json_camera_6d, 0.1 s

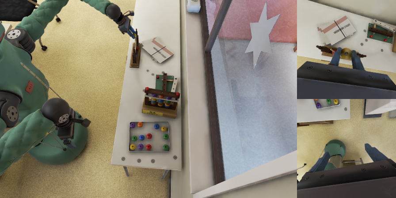R -314 142 872, -3 49 87, 10 87 -49, 110. L -99 -436 1402, 55 45 71, -7 86 -50, 32. Base. Camera 1221, 3 -49 -87
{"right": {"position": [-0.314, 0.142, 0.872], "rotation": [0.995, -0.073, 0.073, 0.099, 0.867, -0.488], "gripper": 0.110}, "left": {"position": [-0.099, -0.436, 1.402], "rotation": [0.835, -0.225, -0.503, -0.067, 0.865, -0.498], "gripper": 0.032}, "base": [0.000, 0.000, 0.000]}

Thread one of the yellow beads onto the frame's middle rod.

{"right": {"position": [-0.314, 0.142, 0.872], "rotation": [0.995, -0.072, 0.074, 0.099, 0.867, -0.488], "gripper": 0.110}, "left": {"position": [-0.094, -0.441, 1.420], "rotation": [0.833, -0.226, -0.506, -0.066, 0.866, -0.496], "gripper": 0.001}, "base": [0.000, 0.000, 0.000]}
